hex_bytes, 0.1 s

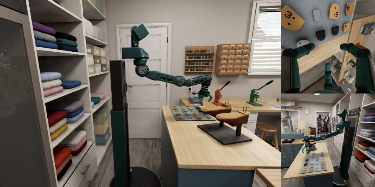R 611 378 1367, 25 83 50, 58 -54 61, 76, tips 0 -50 153, 40 23 152, -37 22 152. Base. Camera 1433, 0 21 98, 100 2 0

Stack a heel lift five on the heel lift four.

8BA80D8B27A77F898F7AA800800800800800800800800800800800800
